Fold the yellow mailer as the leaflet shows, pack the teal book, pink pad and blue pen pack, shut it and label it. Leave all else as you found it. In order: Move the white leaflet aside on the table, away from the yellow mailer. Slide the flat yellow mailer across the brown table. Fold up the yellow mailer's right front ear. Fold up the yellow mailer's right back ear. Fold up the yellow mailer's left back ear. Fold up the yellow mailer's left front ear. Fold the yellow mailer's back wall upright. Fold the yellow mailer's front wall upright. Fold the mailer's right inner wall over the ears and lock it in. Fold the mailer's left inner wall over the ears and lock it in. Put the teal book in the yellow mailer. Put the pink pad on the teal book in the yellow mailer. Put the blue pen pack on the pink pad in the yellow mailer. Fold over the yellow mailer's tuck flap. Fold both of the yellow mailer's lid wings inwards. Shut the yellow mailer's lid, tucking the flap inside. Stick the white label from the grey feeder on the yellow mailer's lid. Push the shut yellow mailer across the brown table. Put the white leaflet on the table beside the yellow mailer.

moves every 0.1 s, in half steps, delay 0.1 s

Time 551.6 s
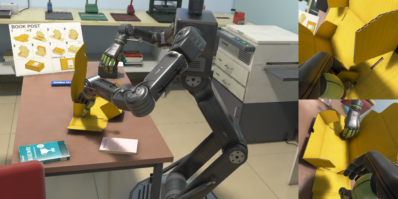C523 R463656690485599499462494408025t515527624i521567625m504567625r487567622l472569609e531630761 L440686618465594498497497400000t513456622i517443625m504445624r488448621l473447609e500629537

R518516453507466514500
R518526455507468514500
R518532455509468514500
R516532459509468514500
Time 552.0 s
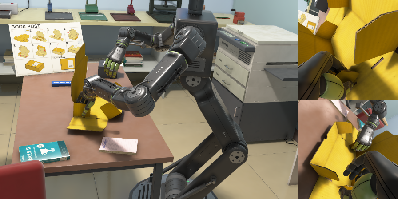C523 R467659680475597500487496401025t515527624i521567625m504567625r487567622l472569609e527634757 L439686618465594499497497400000t513456622i518443625m504445624r488447621l473447609e500628537

R511520476504480510500 Lt504475487i502519492m500507497
hold
R502500498
Li497520491
